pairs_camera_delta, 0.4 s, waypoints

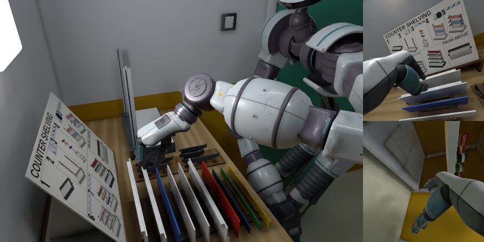R 366 507 1496, 4 31 95, -100 -2 5, 119, tips 21 -14 152, 30 130 154, 6 130 154. L -86 118 780, -15 84 52, 88 -13 46, 3, tips 21 -41 153, 24 -74 155, 8 -55 93. Base. Camera 1534, -3 -88 -48

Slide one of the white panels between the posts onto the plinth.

R: position x=+2 y=-3 z=+0 rotation rx=-0.2 ry=-0.3 rz=+0.3 thumb thumb_x=+0 thumb_y=+0 thumb_z=+0 index index_x=+0 index_y=+0 index_z=+0 middle middle_x=+0 middle_y=+0 middle_z=+0 | L: position x=+6 y=-7 z=-1 rotation rx=-0.2 ry=-0.3 rz=+0.5 grip=+1 thumb thumb_x=+0 thumb_y=+1 thumb_z=+0 index index_x=+0 index_y=-1 index_z=+0 middle middle_x=+0 middle_y=+0 middle_z=+0 | base forward=-80 left=-27 turn_left=+1.7
